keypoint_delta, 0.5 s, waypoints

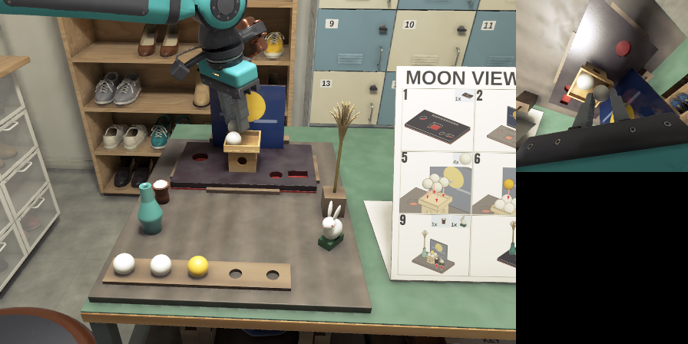R -40 319 695, 13 98 12, -68 0 74, 28. Camera 433, 0 53 85, 100 0 0

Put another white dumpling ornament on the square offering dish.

R500510500496501504504501495
